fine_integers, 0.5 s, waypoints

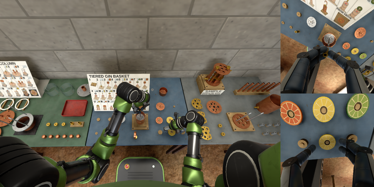R 341 -220 47, 0 -1 -100, 1 -100 1, 60, tips 0 -39 145, 12 38 147, -12 38 147. L 413 -2 234, -2 5 -100, 43 -90 -5, 2, tips 0 10 145, 12 -8 146, -12 -10 147. Base. Head 0 58. Camera 101 -1 912, 53 0 -85, 0 -100 0
34102,-22046,4695,31289,131,22,5958,0,-3895,14550,1152,3775,14673,-1152,3771,14682,41345,-183,23448,-30135,-6804,129,202,0,995,14501,1152,-789,14605,-1151,-1045,14687,0,0,0,-7,10131

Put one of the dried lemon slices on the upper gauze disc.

34184,-22038,2649,31205,264,4,5241,0,-3562,14553,1151,3528,14677,-1151,3502,14685,42268,-542,22440,-29836,-6719,790,0,0,590,14360,1152,-551,14499,-1152,-554,14478,10,-9,-1,-11,10131
